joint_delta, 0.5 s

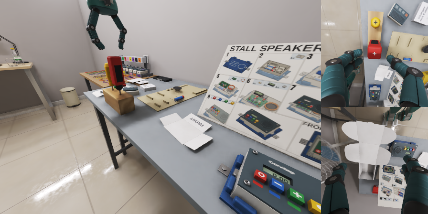R joints 7 146 13 115 -35 74 117, 321 -300 337, 1 -1 -100, -1 100 -1, 126, tips 0 -75 146, 12 74 147, -12 74 147. L joints 93 91 -74 87 -76 96 6, 451 461 265, 1 0 -100, 98 -20 1, 56, tips 0 37 146, 12 -36 147, -12 -36 147. Torso joints 482. Base. Head 35 28. Camera 183 52 246, 72 51 -47, 57 -82 0

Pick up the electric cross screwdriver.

L415500481550479391515501t500501500i500500500m500500500
